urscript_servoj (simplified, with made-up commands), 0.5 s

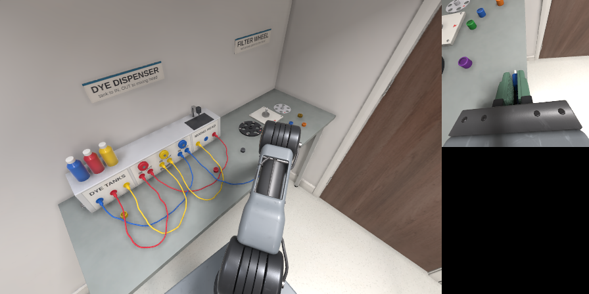R joints 56 63 86 36 -33 160, 374 -569 22, 19 -84 -50, -98 -21 0, 12. Torso joints 515. Base. Camera 5 117 747, 57 -43 -70, -60 -80 0
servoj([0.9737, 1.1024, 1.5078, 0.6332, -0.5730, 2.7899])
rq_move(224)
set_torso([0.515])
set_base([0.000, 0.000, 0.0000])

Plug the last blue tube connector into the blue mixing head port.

servoj([0.9248, 0.9462, 1.5836, 0.8692, -0.4021, 2.4528])
rq_move(255)
set_base([0.000, 0.000, 0.0005])
